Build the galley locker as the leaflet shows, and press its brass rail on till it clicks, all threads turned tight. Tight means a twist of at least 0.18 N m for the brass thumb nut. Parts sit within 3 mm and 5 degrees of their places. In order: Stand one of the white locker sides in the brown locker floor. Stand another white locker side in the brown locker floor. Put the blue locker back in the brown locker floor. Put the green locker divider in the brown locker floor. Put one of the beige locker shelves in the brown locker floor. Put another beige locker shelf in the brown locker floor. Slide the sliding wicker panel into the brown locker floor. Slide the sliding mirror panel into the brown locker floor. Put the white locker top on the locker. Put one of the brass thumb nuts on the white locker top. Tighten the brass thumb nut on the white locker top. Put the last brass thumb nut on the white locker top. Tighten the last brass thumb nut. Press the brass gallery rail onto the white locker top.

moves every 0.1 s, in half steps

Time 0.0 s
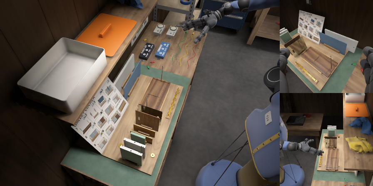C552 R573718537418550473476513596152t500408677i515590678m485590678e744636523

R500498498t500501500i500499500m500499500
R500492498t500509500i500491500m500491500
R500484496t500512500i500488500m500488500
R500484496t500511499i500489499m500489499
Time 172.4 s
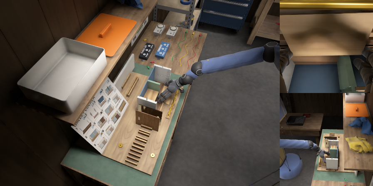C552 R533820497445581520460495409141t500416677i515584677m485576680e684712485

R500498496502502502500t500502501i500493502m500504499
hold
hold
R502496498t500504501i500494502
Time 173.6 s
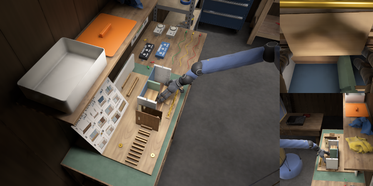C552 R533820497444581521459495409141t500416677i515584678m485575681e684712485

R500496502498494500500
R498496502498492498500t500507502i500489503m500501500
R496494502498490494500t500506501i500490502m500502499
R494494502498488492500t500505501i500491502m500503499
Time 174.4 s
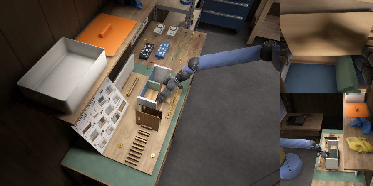C552 R531819499449585512471496404144t500415676i515584677m485579679e679710485

R496496500498494494500m500502500
R498496500500496494500
R498496500500496496500t500506501i500494501m500499500
Rt500509502i500492502m500496501
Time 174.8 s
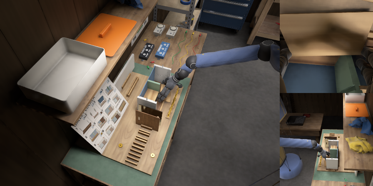C552 R530820499451587509475496403145t500414676i515583678m485580679e676710485

R502498498500500498500t500511502i500490502m500495501
Rt500509503m500497501
Rt500507502
Rt500505502i500490503m500501500
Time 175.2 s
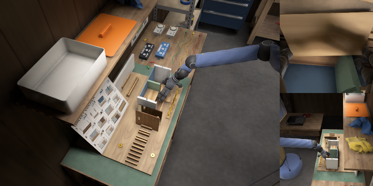C552 R531820499452587509475496403142t500416677i515584677m485576680e676710485

Rt500504501i500491502
Rt500503501i500495502
R500498498t500501500i500499500m500499500
R500498496t500499500i500502500m500501500
R500498494t500498500i500503500m500503500
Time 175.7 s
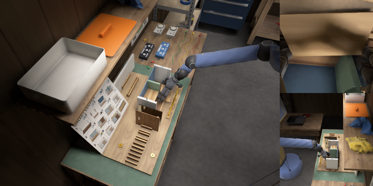C552 R530820499452587509475496403144t500415676i515586677m485577680e675710485

Rt500497500i500504500m500504500
Rt500495500i500504500m500507500
Ri500502501m500507499
Ri500500501m500506499
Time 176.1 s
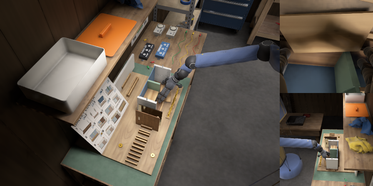C552 R530820499452587509475496403152t500409676i515591677m485585680e675710485

Rm500504499
Rt500501500
Ri500499500
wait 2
R506490492
R513482489
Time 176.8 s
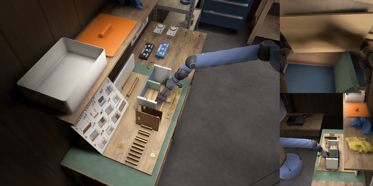C552 R531819498452587509475496403152t500410676i515589678m485588679e676710485

R519480487498500496500
R523482485498500492500
R525484485497498486500
R527488485497498480500
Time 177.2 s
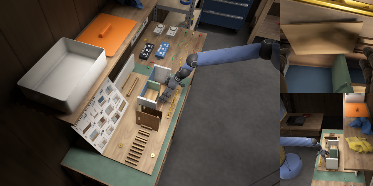C552 R536816496458590507475496403152t500410676i515589678m485588679e677707486

R525490485495500476500
R525494485495500474500
R524496491495500474500
R522498493495500474500
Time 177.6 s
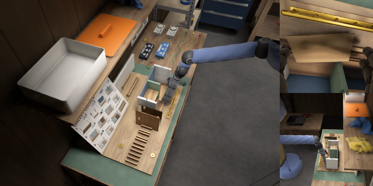C552 R542816494474596504475497403152t500410676i515589678m485588679e670705485

R520498497495500476500e440490489
R516498497497500478500e438488489
R514502501497500480500
R508502502497498482500
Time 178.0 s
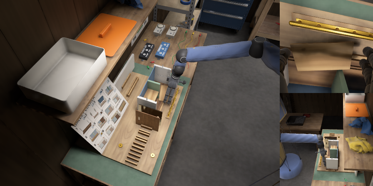C552 R545817494488599501474498403152t500410676i515589678m485588679e661703484

R506502504499498486500
R504500504501500490500
R504500504
R502498504500500496500
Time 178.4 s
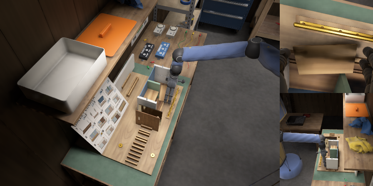C552 R546818495494600500475499403152t500410676i515589678m485588679e655702482

R502498500
hold
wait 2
R502498496t500498500i500501500m500502499
R502500496502502500500
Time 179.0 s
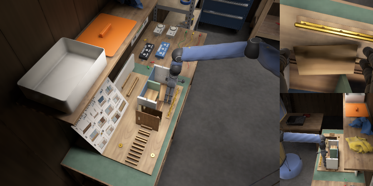C552 R546818495494600500475499403152t500409676i515590678m485589678e654702482

R502500496
R502502496m500501500
R502504496
R502504496
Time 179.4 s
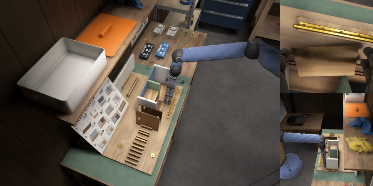C552 R546820495495600501474499403152t500408676i515590678m485591678e654703482

R500504498
R500504498
R500504496
R502502496
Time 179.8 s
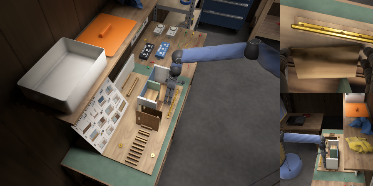C552 R546821495495600501474499403152t500408676i515590678m485591678e653704481

R502500498
R502500498
R500500498
R500500498
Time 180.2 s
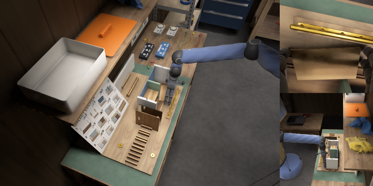C552 R546822495495600501474499403152t500408676i515590678m485591678e653704481

R500500498
hold
hold
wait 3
Rt500506500i500494500m500495500
